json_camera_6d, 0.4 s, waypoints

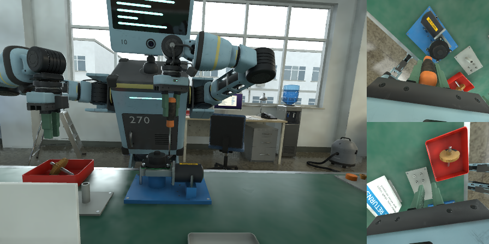R -392 34 553, -4 99 14, -3 -14 99, 19. L -43 -31 629, -4 99 15, -80 6 -59, 29. Base. Camera 318, 4 -99 -15
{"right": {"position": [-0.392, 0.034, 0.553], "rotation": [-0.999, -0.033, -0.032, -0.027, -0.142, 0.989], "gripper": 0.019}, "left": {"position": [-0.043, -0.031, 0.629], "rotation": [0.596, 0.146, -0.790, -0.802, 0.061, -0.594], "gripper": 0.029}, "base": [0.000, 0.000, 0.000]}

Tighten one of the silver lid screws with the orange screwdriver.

{"right": {"position": [-0.392, 0.034, 0.553], "rotation": [-0.999, -0.033, -0.032, -0.027, -0.142, 0.989], "gripper": 0.019}, "left": {"position": [-0.042, -0.031, 0.631], "rotation": [0.998, 0.044, -0.036, -0.042, 0.154, -0.987], "gripper": 0.000}, "base": [0.000, 0.000, 0.000]}
